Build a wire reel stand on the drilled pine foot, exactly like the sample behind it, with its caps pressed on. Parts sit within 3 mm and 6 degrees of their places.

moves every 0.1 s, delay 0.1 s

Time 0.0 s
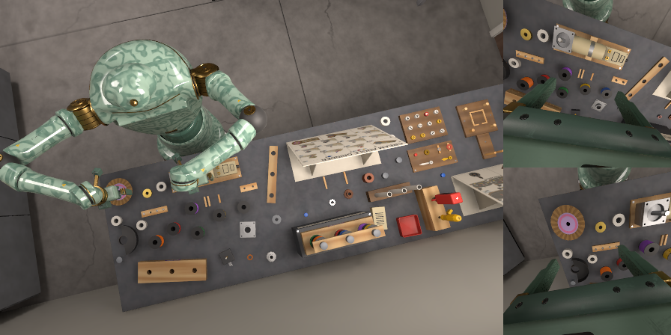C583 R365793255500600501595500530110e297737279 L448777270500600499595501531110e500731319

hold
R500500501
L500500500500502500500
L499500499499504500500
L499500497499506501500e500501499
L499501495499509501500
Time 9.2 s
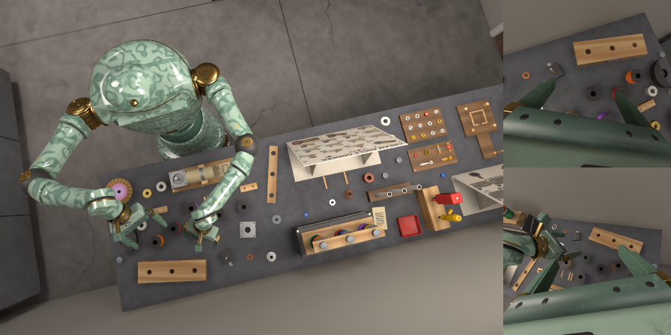C583 R414755223541577451421503438110e325737265 L451799213482585450406500534110e495760303

R494509511506498507500e504500499
R495506508504498505500e503500499
R497503505502499503500e503500499
R499501502501500502500
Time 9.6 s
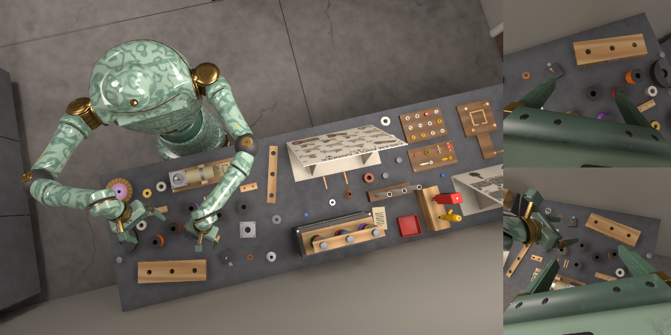C583 R412759227535584459424500435110e327737265 L451799213482585450406500534110e495760303

hold
R500500501
hold
hold
hold
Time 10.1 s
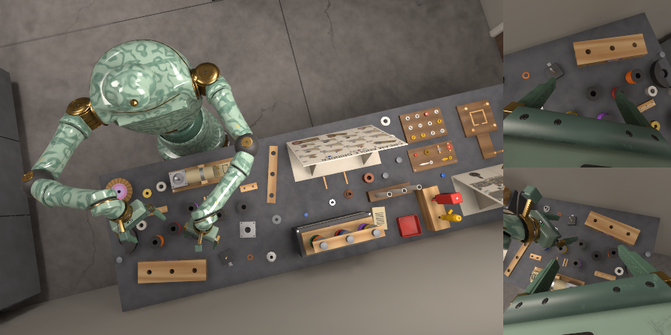C583 R412759227534585459423500436110e327737265 L451799213482585450406500534110e495760303

hold
R500499501
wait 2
R499499501
B501504502
B504514506
B507527511
B510539517
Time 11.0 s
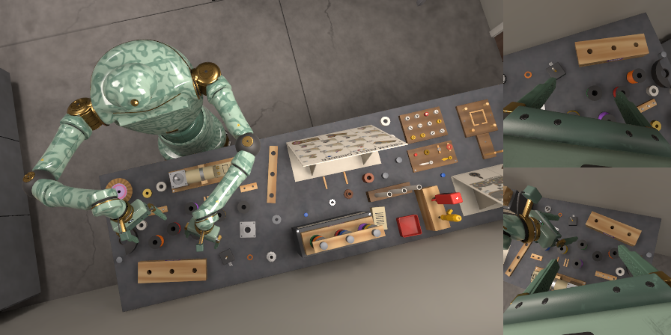C583 R414759227535585460424500435110e331737264 L454799214483585450406501533110e498760304

B512549521
R502499501 B513555524
B513557525
B514557524
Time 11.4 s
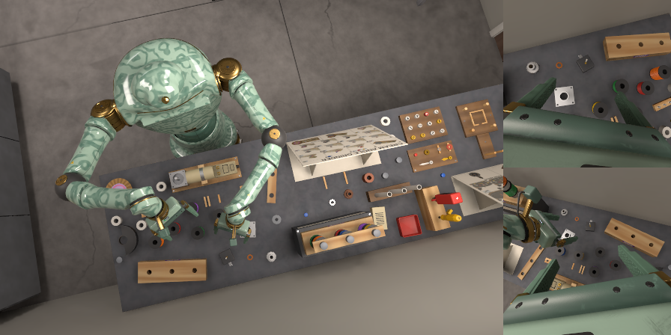C583 R445759231537585462428500430110e358737262 L486799219486585449404500527110e523760312

B513552522
B511544519
B508533514
B505520508
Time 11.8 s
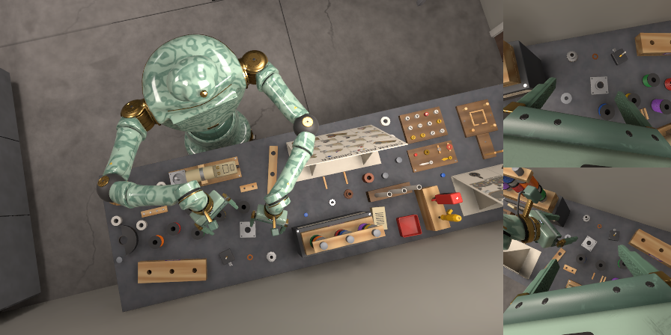C583 R479759236539585464433499426110e389737262 L520799228489585448402500520110e550760323

B502508504
B503507504
B506514507
B510523510
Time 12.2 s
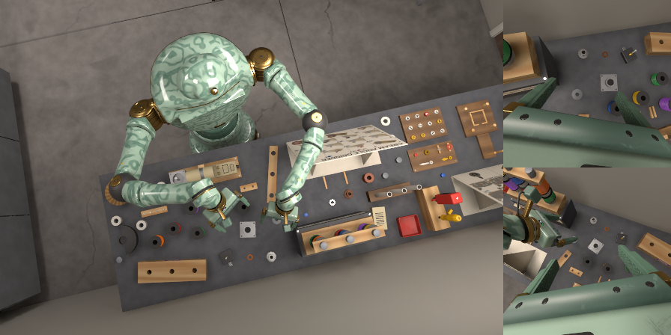C583 R486759238540585465434500425110e397737263 L527799231491585448402500519110e557760327

B513531514
B515537517
B517541519
B519543520
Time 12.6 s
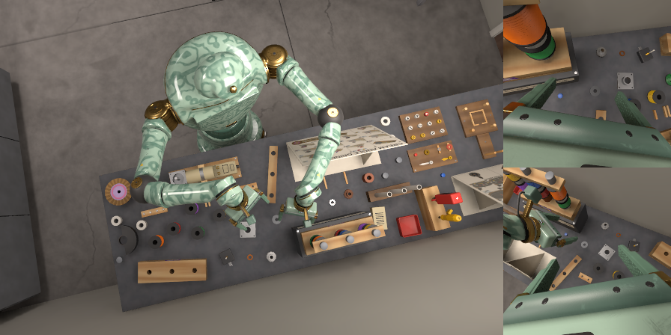C583 R507759241541585467438500422110e416737262 L548799235493585448401500514110e573760332

B519545520
B518544520
B517542519
B515537517
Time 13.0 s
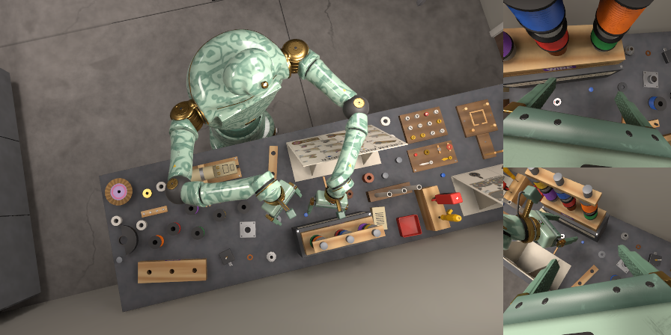C583 R536759247543585469442500418110e444737262 L578799243496585448400500508110e596760342

B513531514
B510523511
B507515507
hold
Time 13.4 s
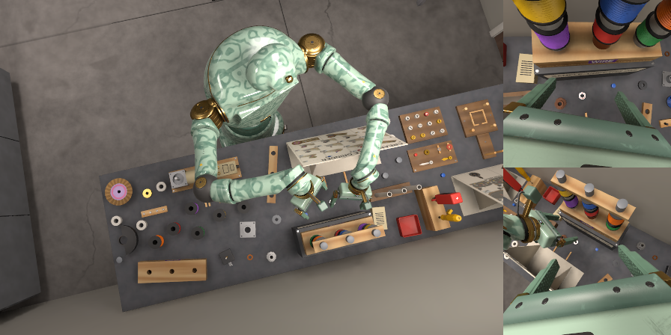C583 R557759252544585471446500416110e464737263 L599799251498585447400500504110e613760350

B502504501
B504507503
B507512506
B511517509
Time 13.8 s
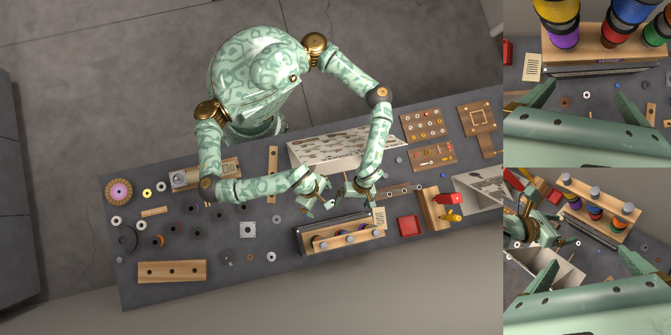C583 R560759253545585472447500415110e469737263 L602799252499585447400500503110e617760351

B513521511
B515524512
B517528513
B519531515
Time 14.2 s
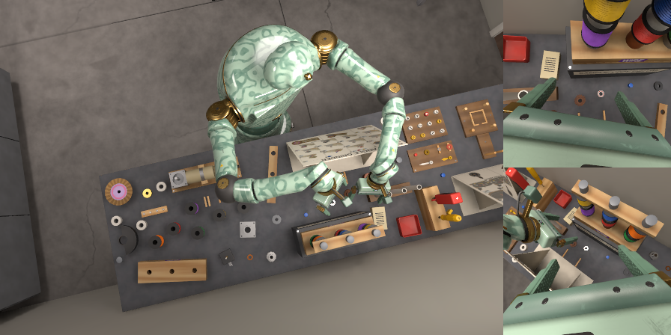C583 R575759256546585473450500414110e483737263 L617799256500585447400500500110e628760356

B520532516
B520533516
B520533516
B519531516
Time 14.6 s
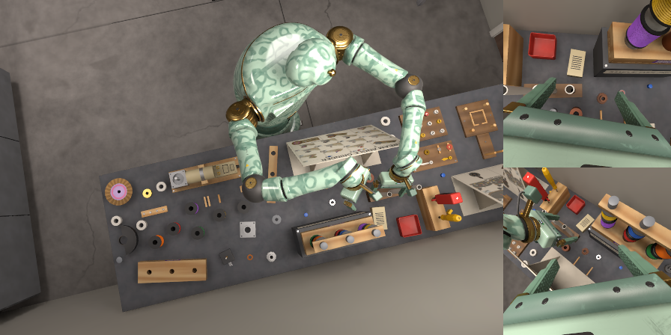C583 R598759261547585475454500411110e505737264 L640799263503585447400500495110e646760364

B518529515
B516527513
B514524511
B512519509
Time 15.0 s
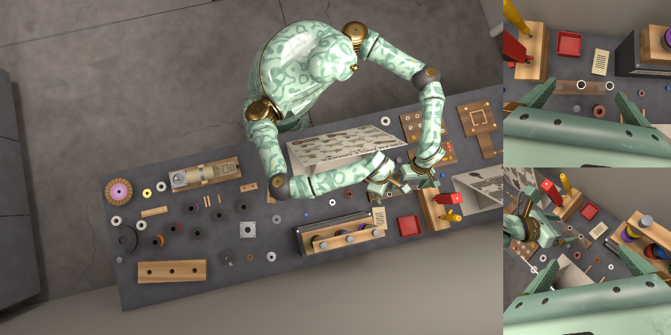C583 R619759267548585477458500409110e526737266 L660799271505585448400500491110e662760371

B509514507
B506510505
hold
hold
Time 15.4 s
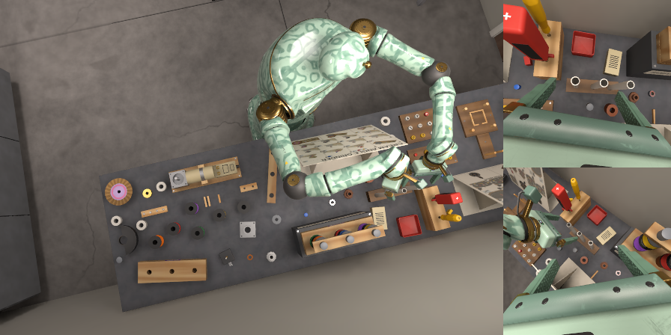C583 R629759271548585478460500408110e536737267 L671799275506585448401500489110e670760376

hold
hold
hold
hold
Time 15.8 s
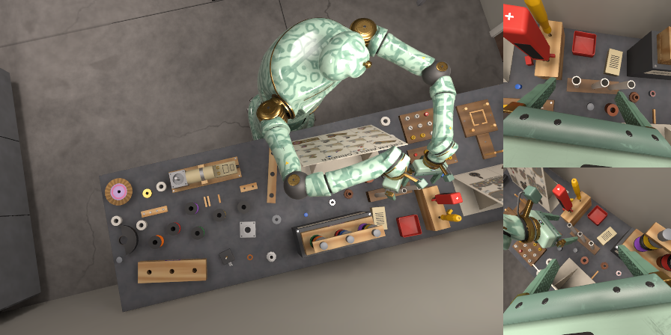C583 R629759271548585479460500408110e537737267 L671799276506585448401500489110e670760376

hold
L507502491500493500460
L513504484500488500460
L510504487499491500460
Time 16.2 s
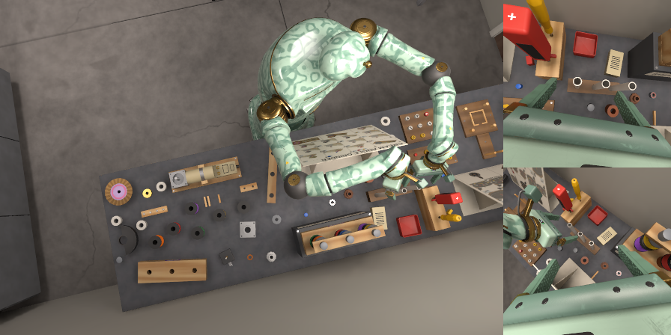C583 R629759271548585478460500408110e537737267 L672799274508585448401500485092e669760374

L504501495499496500470
L502499500500498499500
L501499501500499499500
hold
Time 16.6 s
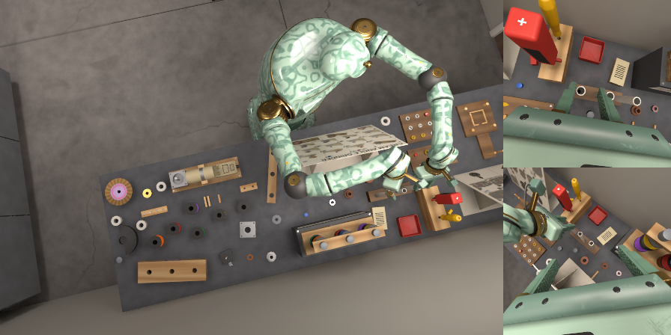C583 R629759271548585478460500408110e537737267 L675801271513585449403500476040e666761371

hold
hold
L503513497
L506528494
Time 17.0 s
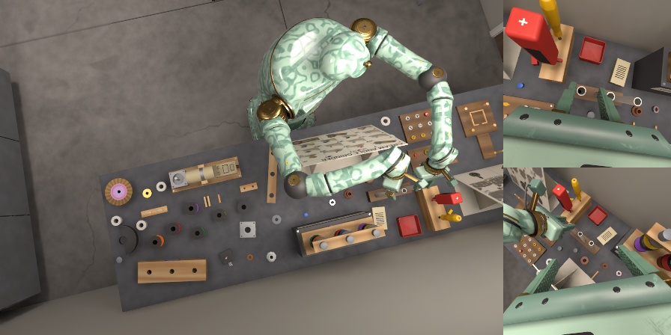C583 R629759271548585479460500408110e537737267 L675801271513585448403500476040e666761371

L504534495
L502530499
L500519501
L499509501
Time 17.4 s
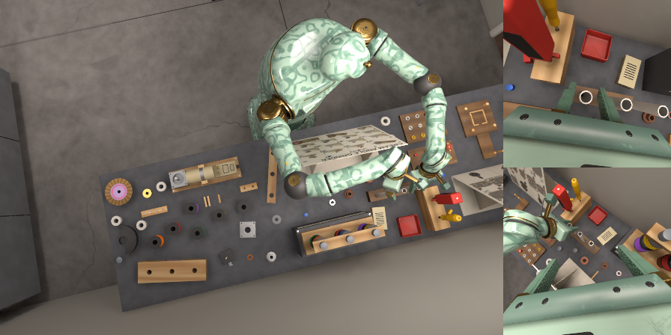C583 R629759271548585479460500408110e537737267 L677815269513585449403500476040e666768369

L499503501
hold
hold
L499499500500500500460
hold
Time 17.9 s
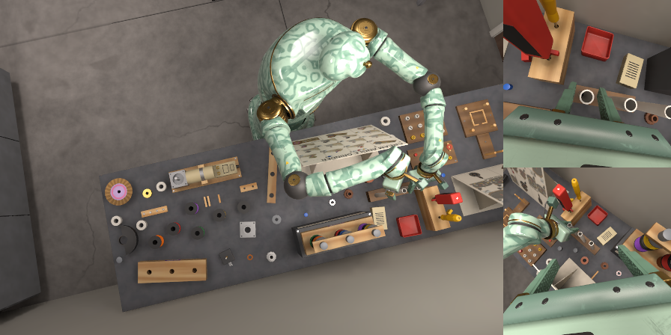C583 R629759271548585479460500408110e537737267 L677817269513585449403500476040e666770369

hold
hold
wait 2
Re498495502
Re493486506
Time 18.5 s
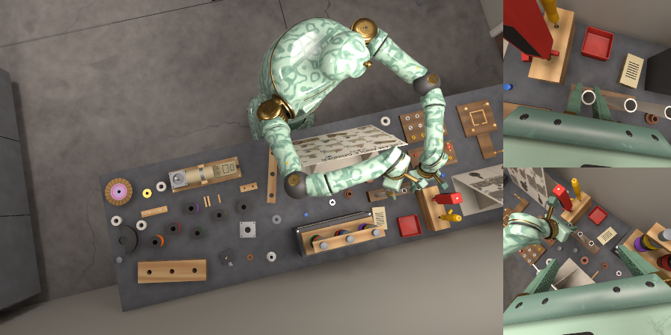C583 R629759271548585479460500408110e537737267 L677816269513585449403501476019e666770369

R499499501e492481509
Re492479511
Re493479512
Re494482511
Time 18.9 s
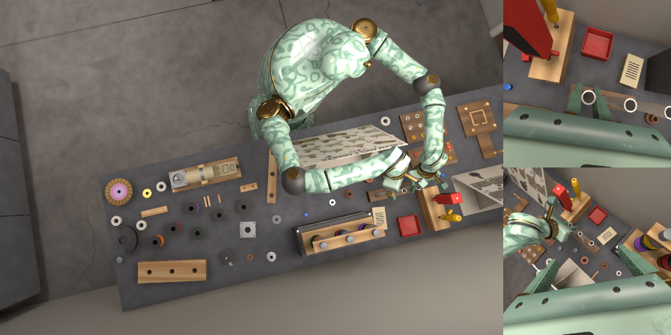C583 R629759271548585479460500408110e534730271 L677816269514585449403501476019e666770369

hold
hold
hold
L500493501
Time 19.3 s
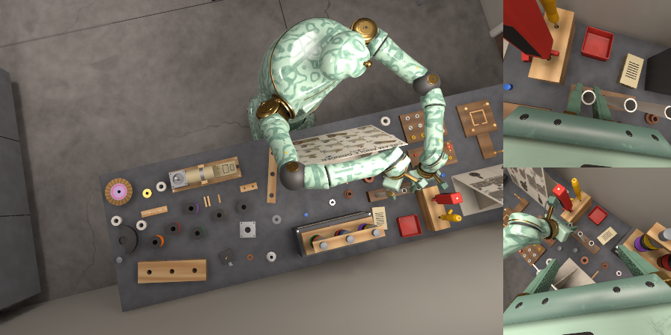C583 R629759271549585478460500408110e532725273 L677816269513585449403501476019e666770369

R500500500 L499485501499500501500
L499474501e500485500
L499467501e498480500
L498468507500499500500
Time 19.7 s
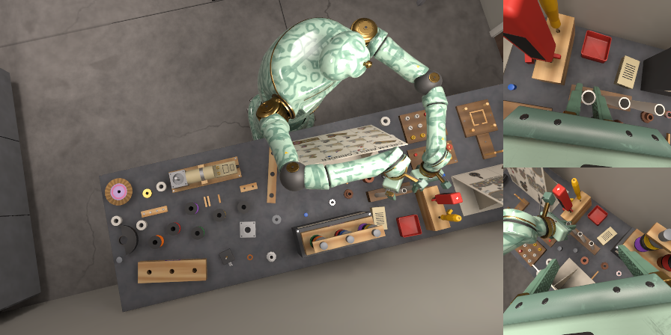C583 R630759271549585479460500408110e532726273 L677810269513585448403500476019e666766370

R500501501500500500460 L496472515499498499500
R508511500500500500460 L494473528497496499500
R517522498500500500460 L492473538496494499500
R525532498500500500469e522512498 L491473543496494499500
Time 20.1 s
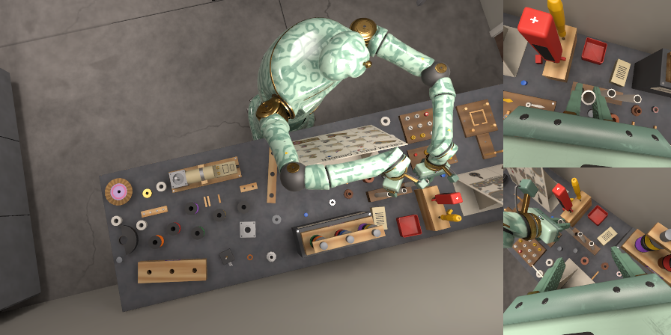C583 R631761270549585479460500408071e533726273 L675797276516583446404500472019e670758377

R530540497e527516498 L491473544496494499500
R532543496e530520498 L491473544496493499500
R533544496e532523499 L491473543496493499500
R532544496e532524501 L491477537497495499500
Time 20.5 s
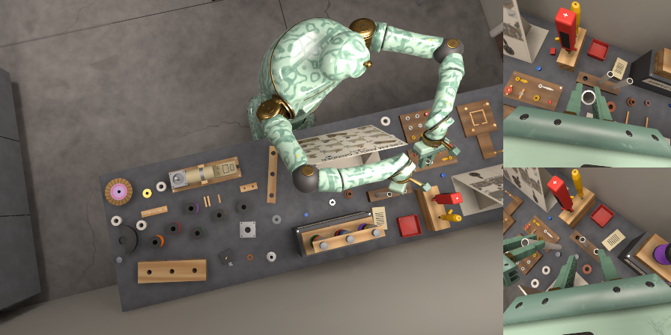C583 R643778269548585479460500408040e545733272 L671785294523578442407500463019e677750395

R532542497500500499500e531525503 L494482528498496499500
R527536497e526522504 L497490515499497499500
R521528498 L499497505
R512516498 L499500501
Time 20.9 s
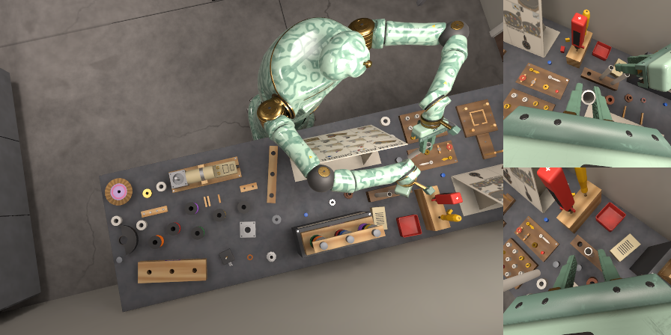C583 R657796268548585479460500408040e558744274 L668777306528575440410500457019e678745405

R504506499
hold
R500500501
hold
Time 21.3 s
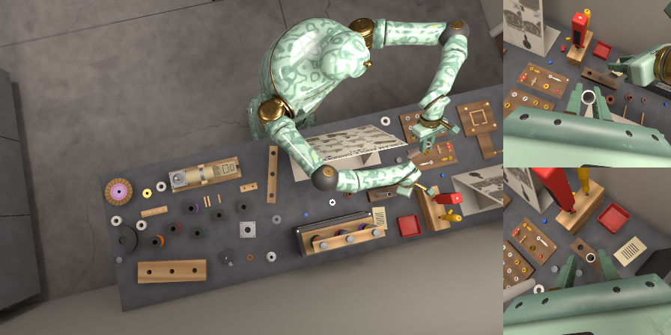C583 R660801267548585479460500408040e561747274 L667777306528575440410500457019e678745405

hold
hold
hold
R504515496
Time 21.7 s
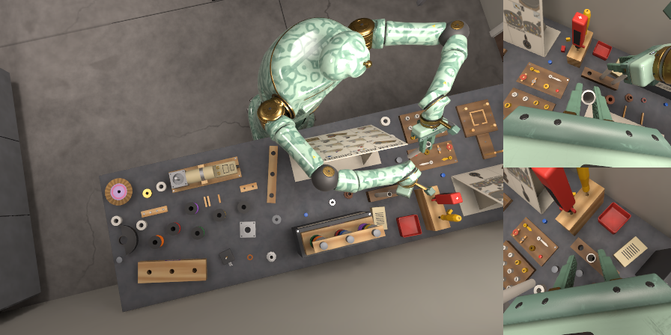C583 R660801267549585479460500408040e561747274 L668777306528575440410500457019e678745405

R507531493
R505536495
R502532498
R499521500
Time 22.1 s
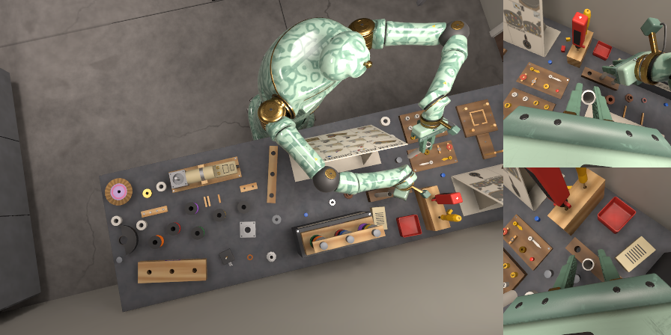C583 R662813265548585479460500408040e564754274 L668778306528575440410500457019e678745405

R499510501
hold
hold
R499499500501500500460
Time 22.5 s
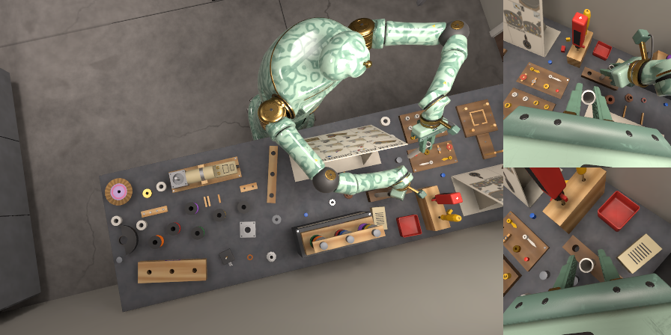C583 R662818265548585479460500408040e564757273 L668777306528575440410500457019e678745405

hold
R499500500500500500500
hold
hold
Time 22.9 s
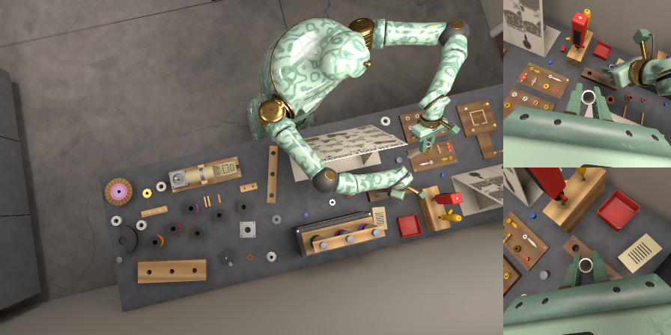C583 R662818265549585479460500408019e564757273 L668777306528575440410500457019e678745405

hold
R500493501
R500485501e500491502
R500474501e498485503
R500467502e498483504
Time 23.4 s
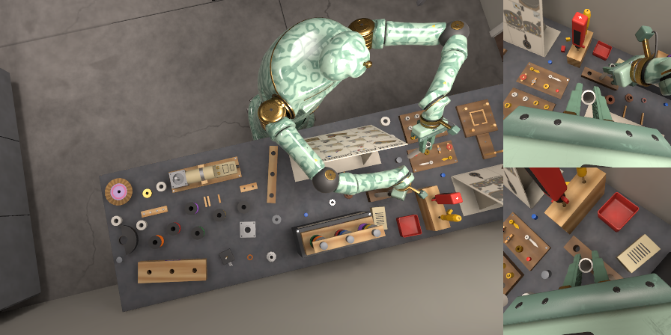C583 R662815265548585479460500408019e564755274 L668778306528575440410500457019e678745405

R498468507e498483504
R495474516e496481504
R486479528499500500500
R474482535
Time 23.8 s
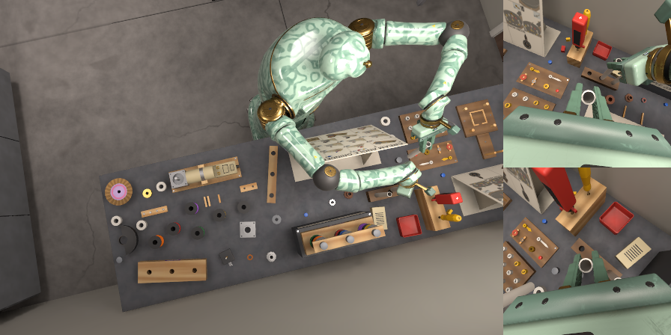C583 R661802269549585479460500408019e563748275 L668777306528575440410500457019e678745405

R461483528
R453483515
R458487499e461486489
R468492490e469493491
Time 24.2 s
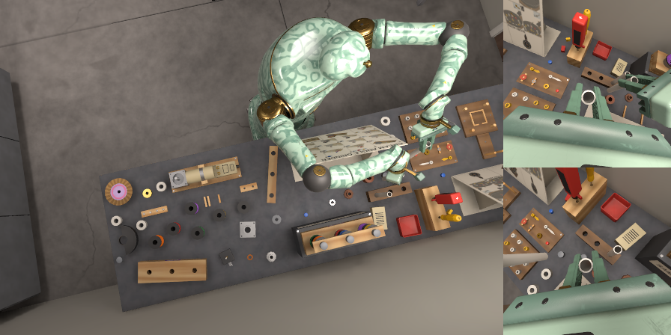C583 R646794280549584478460500408019e550737272 L668777306528575440410500457019e678745405

R483497492500500500500
R494499497500500500500
hold
R500499500
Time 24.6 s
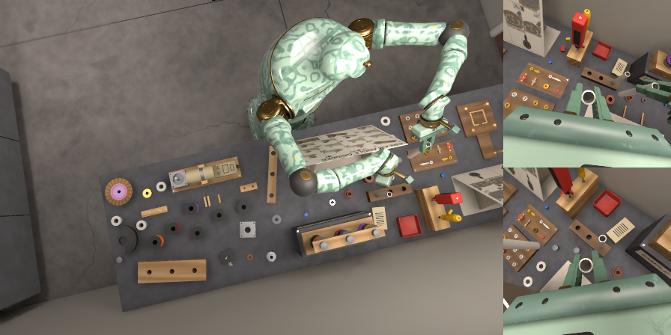C583 R638792277549584479460500408019e541736269 L667777306528575440410500457019e678745405

hold
B498494494
B493483483
L496498499500500500500 B488472472
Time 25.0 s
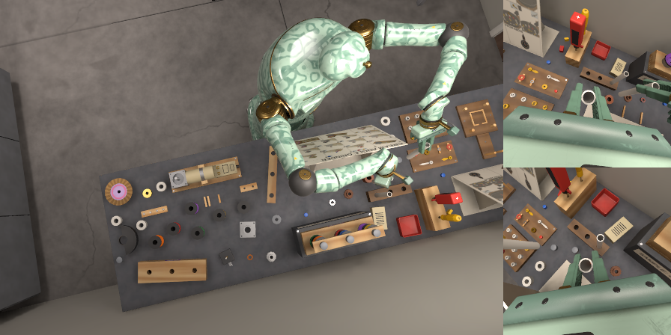C583 R635792275548585478459499409019e540736269 L666778304527575440409499458019e677745404

B485465464
B483461460
B483461461
B485465465
